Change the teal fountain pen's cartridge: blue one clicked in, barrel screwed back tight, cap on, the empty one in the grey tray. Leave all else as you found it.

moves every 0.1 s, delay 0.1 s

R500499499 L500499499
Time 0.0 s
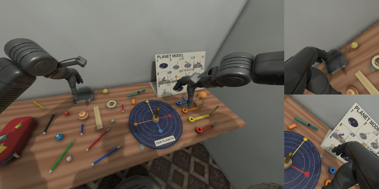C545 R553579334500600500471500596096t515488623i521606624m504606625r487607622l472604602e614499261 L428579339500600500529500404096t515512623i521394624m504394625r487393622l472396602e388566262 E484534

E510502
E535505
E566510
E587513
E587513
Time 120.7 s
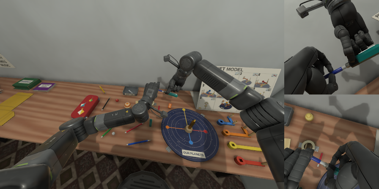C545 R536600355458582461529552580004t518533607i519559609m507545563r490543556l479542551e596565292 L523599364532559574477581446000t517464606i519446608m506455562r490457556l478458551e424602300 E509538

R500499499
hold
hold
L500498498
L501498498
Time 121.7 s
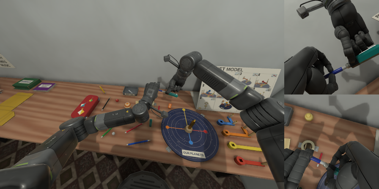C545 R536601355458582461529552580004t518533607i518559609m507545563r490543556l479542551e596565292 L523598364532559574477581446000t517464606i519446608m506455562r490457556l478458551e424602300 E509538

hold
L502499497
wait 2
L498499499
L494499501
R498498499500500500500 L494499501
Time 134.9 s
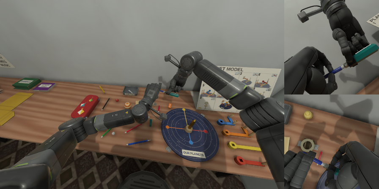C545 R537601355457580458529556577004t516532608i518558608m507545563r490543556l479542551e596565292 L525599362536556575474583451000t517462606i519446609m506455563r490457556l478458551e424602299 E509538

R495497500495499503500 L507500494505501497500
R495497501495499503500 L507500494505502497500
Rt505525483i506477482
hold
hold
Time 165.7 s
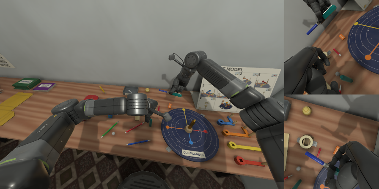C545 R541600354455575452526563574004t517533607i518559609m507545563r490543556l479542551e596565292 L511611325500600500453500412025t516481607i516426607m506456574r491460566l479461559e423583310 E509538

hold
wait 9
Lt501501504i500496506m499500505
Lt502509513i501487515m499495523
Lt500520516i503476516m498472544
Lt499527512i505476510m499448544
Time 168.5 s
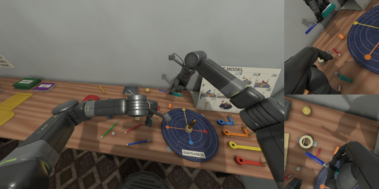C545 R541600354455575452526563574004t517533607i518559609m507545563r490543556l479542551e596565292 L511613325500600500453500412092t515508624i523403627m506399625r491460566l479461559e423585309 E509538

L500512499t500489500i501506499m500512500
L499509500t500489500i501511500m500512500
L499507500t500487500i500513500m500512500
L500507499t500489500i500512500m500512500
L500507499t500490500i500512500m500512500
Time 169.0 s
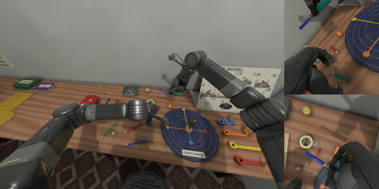C545 R541600354455575452526563574004t517533607i518559609m507545563r490543556l479542551e596565292 L511620325500600500453500412057t515490625i524417625m506418625r491460566l479461559e422588308 E509538

L500507499t500491500i500511500m500505500
L499507499t500491500i500505500m500505500
L500507499t500497500i500504500m500503500
L500507499t500497500
L500507499t500497499i500504499m500502499
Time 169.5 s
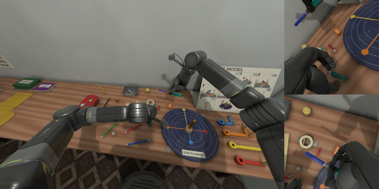C545 R541600354455575452526563574004t517533607i518559609m507545563r490543556l479542551e596565292 L511624325500600500453500412031t515476625i524430625m506430625r491460566l479461559e422590307 E509538

L499507499t500498500i500501500m500501500
L499506500
L500504500
L500502499
hold
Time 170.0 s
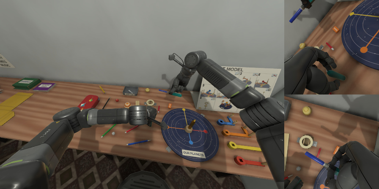C545 R541600354455575452526563574004t517533607i518559609m507545563r490543556l479542551e596565292 L511627325500600500453500412028t515475625i524432625m506432625r491460566l479461559e421592305 E509538

L500500499
Lt500499500
Lt500495499i500502499m500502499
Lt500497500i500502500m500502500
Lt500495500i500505500m500505500
Lt500496500
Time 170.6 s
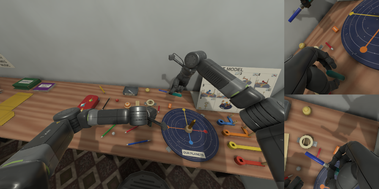C545 R541600354455575452526563574004t517533607i518559609m507545563r490543556l479542551e596565292 L511628325500600500453500412023t515472624i524434625m506433625r491460566l479461559e421592305 E509538

Lt500496500i500505500m500505500
Lt500496500i500505500m500505500
Lt500496500i500505500m500505500
Lt500496500i500505500m500505500
Lt500501500i500501500m500505500
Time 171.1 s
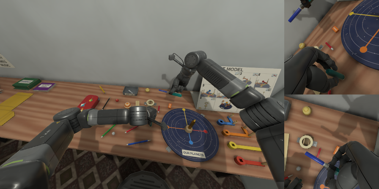C545 R541600354455575452526563574004t517533607i518559609m507545563r490543556l479542551e596565292 L512628325500600500453500412011t515466625i524440626m506440625r491460566l479461559e421592305 E509538

Lt500501500m500505500
Lt500495499i499503499m500501499
Lt501489497i499505498m500501498r500500498l500499499
Lt501490497i499504499m500500499r500500497l501500497
Li499504499m500502499
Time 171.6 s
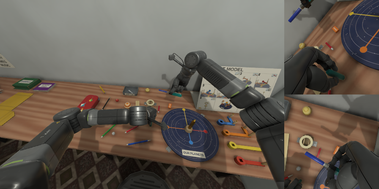C545 R541600354455575452526563574004t517533607i518559609m507545563r490543556l479542551e596565292 L512628325500600500453500412008t515466625i524442625m506443625r491460566l479461559e421592305 E509538

Lt501492498i499505499m500503499r500500497l501500497
Li499506498m500504498r500500497
Ll500500498
Lt501491497r499500497l500500498
Ll500500498
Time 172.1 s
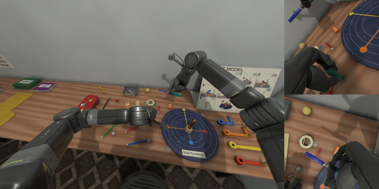C545 R541600354455575452526563574004t517533607i518559609m507545563r490543556l479542551e596565292 L512628325500600500453500412008t515465624i524442626m506443625r491460561l479461555e421592305 E509538

Lt501490497r500499497l500499498
Li499506498l500499498
Lr500499498
Lr499499499l500499499
Lr499499499
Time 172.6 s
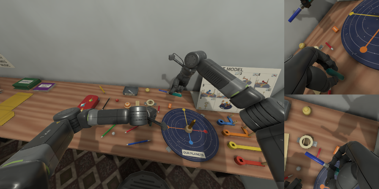C545 R541600354455575452526563574004t517533607i518559609m507545563r490543556l479542551e596565292 L512628325500600500453500412007t515465624i524442625m506443625r490459557l479460552e421592305 E509538

Lt502490497l500499499
Li498507498r500499499l500499499
Lt502489497r500498499
hold
Lm500504498
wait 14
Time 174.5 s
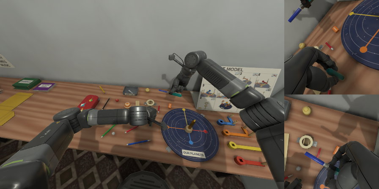C545 R541600354455575452526563574004t517533607i518559609m507545563r490543556l479542551e596565292 L512628325500600500453500412007t515465624i524442626m507443625r490457556l478458551e421592305 E509538

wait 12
Li498508497m499503499
hold
hold
hold
hold
hold
hold
hold
hold
L499494499
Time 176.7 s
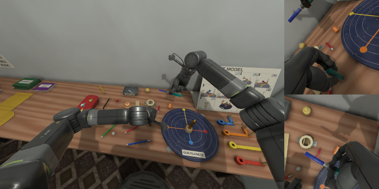C545 R541600354455575452526563574004t517533607i518559609m507545563r490543556l479542551e596565292 L512628325500600500453500412007t515465624i524442626m506443625r490457556l478458551e421592305 E509538

L499489499
L497482500500501498500e494490503
L495478502501502495500e487489501
L490475505503504491500
L486476507505505487500
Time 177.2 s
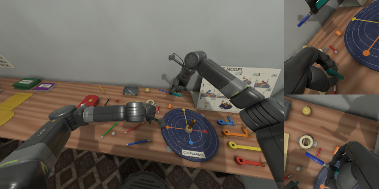C545 R541600354455575452526563574004t517533607i518559609m507545563r490543556l479542551e596565292 L510621326505600501451503413007t515465624i524442626m506443625r490457556l478458551e419589306 E509538

L482476508506506484500
L481476508506506483500
R498498498503499501500 L481475509507506483500
R496498497506497502500 L482476509506506483500
R493499497510495504500 L482477509506506483500
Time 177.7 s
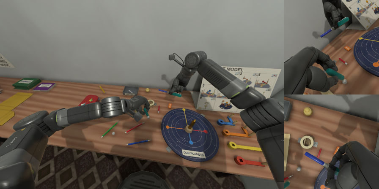C545 R540600354455576454525561575004t517533607i518559609m507545563r490543556l479542551e597566292 L503608331532594510447527420007t515465624i524442626m506443625r490457556l478458551e399586296 E509538

R491498496513493506500 L482477510506506483500
R489498495515492507500 L482478509506507483500
R489498495516491506500 L483477509506507483500
R489498496516491506500e514510487 L483477509507506483500
R489498495516492507500 L484478509506506484500
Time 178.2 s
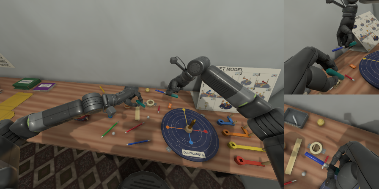C545 R535600353452581466508542590004t516533607i518559609m507545563r490543556l479542551e603571287 L494596336560579514450551430007t515465624i524442626m506443625r490457556l478458551e383579282 E509538

R491499496513494506500 L487482507505506487500
R494499497510495504500 L491485506504504489500e492476497
R495498497508495504500 L494487505504503491500
R495498497508496504500 L492488505503503491500
R493499496510495505500 L488484507504503488500
